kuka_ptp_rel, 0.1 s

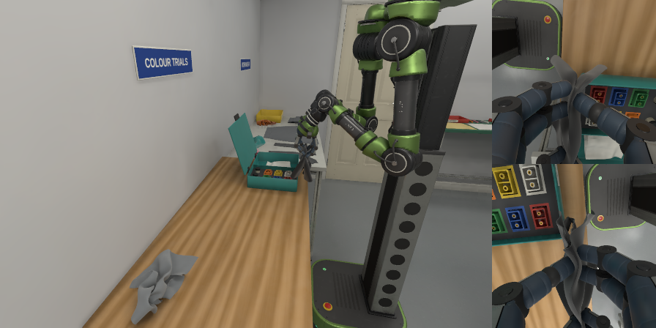R joints -43 -14 136 -25 -89 -142, 337 -31 1094, 0 5 -100, -100 1 0, 0, tips 0 -7 142, 12 11 145, -12 10 145. L joints -39 -17 138 -22 -86 -146, 338 62 1092, 0 -5 -100, 100 -1 0, 0, tips 0 8 142, 12 -11 145, -12 -9 145. Torso joints 799. Base. Camera 368 1176 1494, 20 -90 -38, -98 -21 0

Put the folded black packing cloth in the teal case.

R: PTP_REL {A1 0.42, A2 -0.25, A3 0.17, A4 0.30, A5 0.25, A6 -0.23}
R: GRIP(0.1)
L: PTP_REL {A1 -0.37, A2 0.28, A3 -0.21, A4 -0.27, A5 -0.25, A6 0.20}
L: GRIP(0.0)
SET_base({forward 0.2, left -14.8, turn_left 0.11})
